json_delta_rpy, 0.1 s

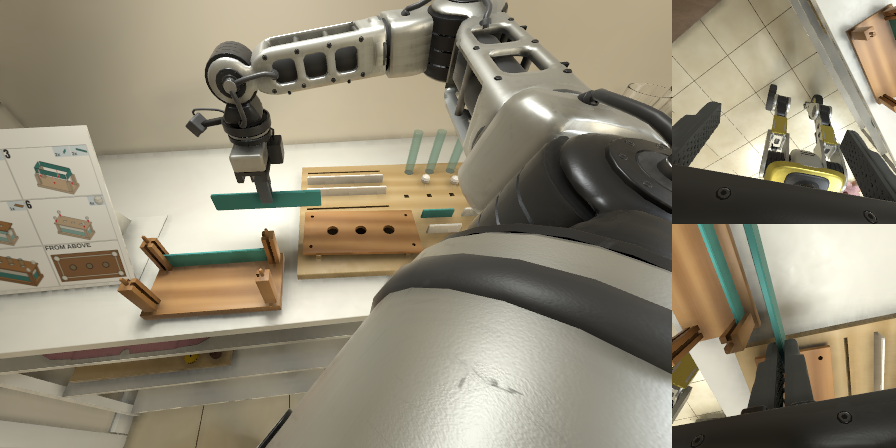R 435 -257 1001, 0 0 -100, 70 -71 0, 4. L 366 171 1254, 0 0 -100, 0 -100 0, 110. Base. Head -49 48. Camera 92 -60 1334, 44 -51 -74, -76 -65 0

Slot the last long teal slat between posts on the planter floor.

{"right": {"position": {"x": -2.3, "y": 23.2, "z": 5.3}, "rotation": {"roll": 0.2, "pitch": 0.2, "yaw": 0.5}, "grip": 0.00}}
